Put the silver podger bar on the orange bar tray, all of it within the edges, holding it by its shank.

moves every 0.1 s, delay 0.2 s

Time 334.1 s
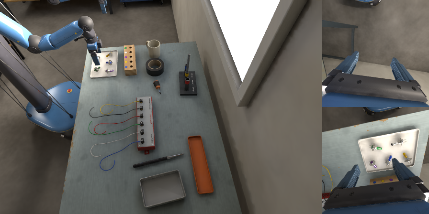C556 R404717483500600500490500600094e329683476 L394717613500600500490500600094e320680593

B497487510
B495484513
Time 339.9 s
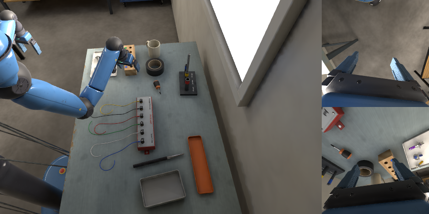C556 R461711456518591537406505533094e412691372 L298717500500600500403500524094e293680423

R547493489517504492500
R546493489517504492500
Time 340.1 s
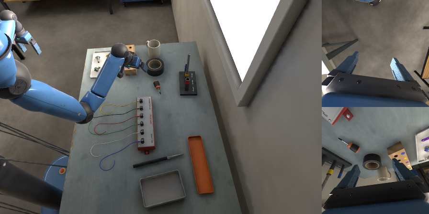C556 R472709454525585547407507537094e413692367 L298717500500600500403500524094e293680423

R545493490517504491500
R543494492517504491500
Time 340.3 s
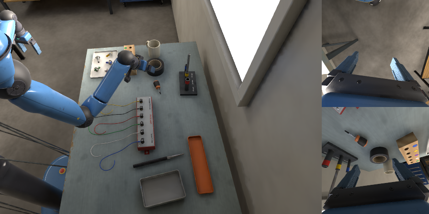C556 R482708452531576557409507540094e413693363 L298717500500600500403500524094e293680423

R541494493517504492500
R540494493517504492500
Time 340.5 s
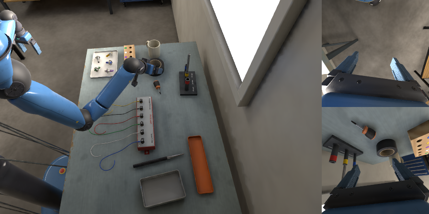C556 R492706450537566565410507544094e414694361 L298717500500600500403500524094e293680423

R539495493517504492500
R537496494517504492500
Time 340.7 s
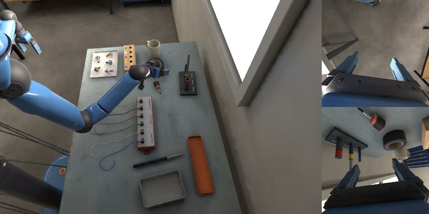C556 R503705448544552573412506548094e415694359 L298717500500600500403500524094e293680423

R536496495517504492500
R533496496517504492500
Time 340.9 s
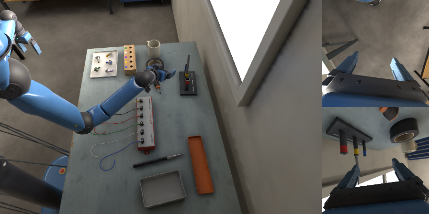C556 R510704447547543577414505550094e416693359 L298717500500600500403500524094e293680423

R529497497515503493500
R524498497512503494500
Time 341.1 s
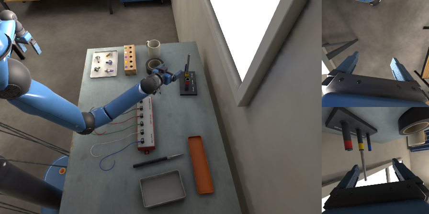C556 R517703446552530580415503553094e419693359 L298717500500600500403500524094e293680423

R518498498510502495500
R513499498507502497500
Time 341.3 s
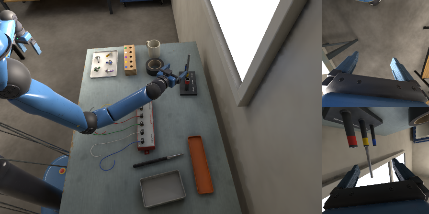C556 R524702445555518582417502555094e422692359 L298717500500600500403500524094e293680423

R507500499504502498500
hold
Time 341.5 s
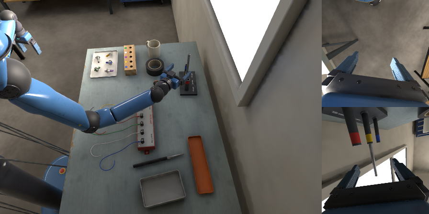C556 R528702444557510582418500557094e423691360 L298717500500600500403500524094e293680423

hold
hold
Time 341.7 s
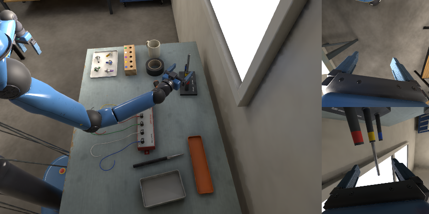C556 R528702444558508581419500558094e424691360 L298717500500600500403500524094e293680423

R505500509499499501460
R512501518499499501460
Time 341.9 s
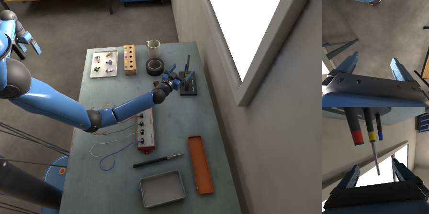C556 R528702444558508581419500558094e424691360 L298717500500600500403500524094e293680423

R515502523500500500460
R515503521500500500460
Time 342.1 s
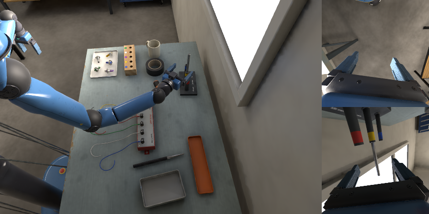C556 R530702447557509582418500557094e427689363 L298717500500600500403500524094e293680423

R511502516499500500467
R507501510
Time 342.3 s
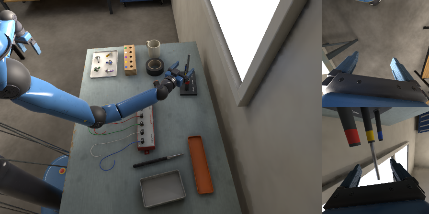C556 R533703452557509582418500557069e432687366 L298717500500600500403500524094e293680423

R503500505500500501500
hold
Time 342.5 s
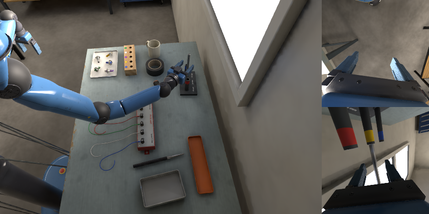C556 R536703456557510582418500557043e434685368 L299717500500600500403500524094e293680423

hold
R500500500500500500460
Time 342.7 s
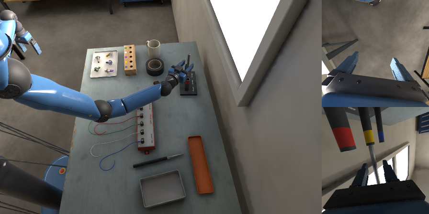C556 R536703456557510582418500557043e435685368 L298717500500600500403500524094e293680423

R501500500500500500460
R500500500500500500471
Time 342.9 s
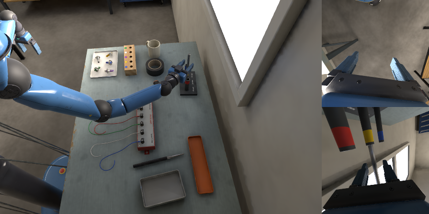C556 R536703456557510582418500557029e434685368 L298717500500600500403500524094e293680423

hold
hold
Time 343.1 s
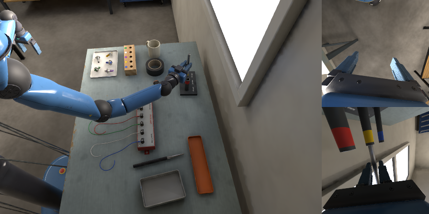C556 R536703456557510582418500557012e435684368 L298717500500600500403500524094e293680423

hold
R500491499
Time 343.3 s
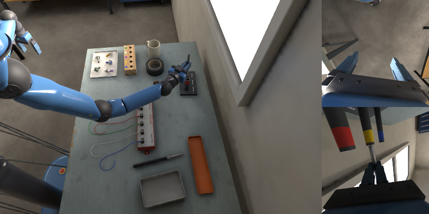C556 R536703456557510582418500557011e435685368 L298717500500600500403500524094e293680423

R500481500500500500500
R500468500
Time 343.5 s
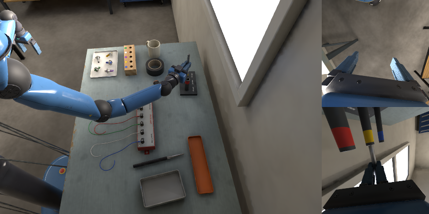C556 R536702456557510582418500557011e434685368 L298717500500600500403500524094e293680423

R500459499
R500457499
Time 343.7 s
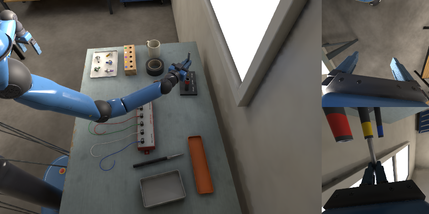C556 R536694456557510582418500557011e434685368 L299717500500600500403500524094e293680423

R500459500
R500465500
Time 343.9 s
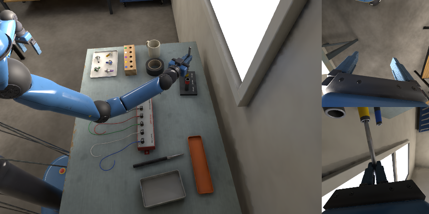C556 R536687456557510582418500557011e434685368 L298717500500600500403500524094e293680423

R500473500
R500485500
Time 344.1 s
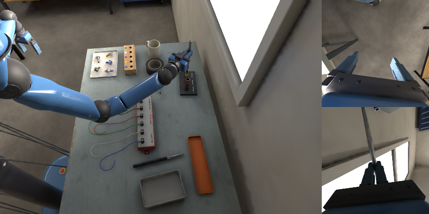C556 R536679456557510582418500557011e434685368 L298717500500600500403500524094e293680423

hold
hold
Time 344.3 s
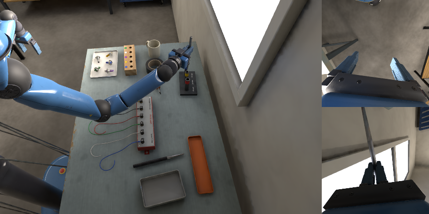C556 R536675456557510582418500557011e435684369 L298717500500600500403500524094e293680423

hold
R500500488497499501500
R501501474493497501500
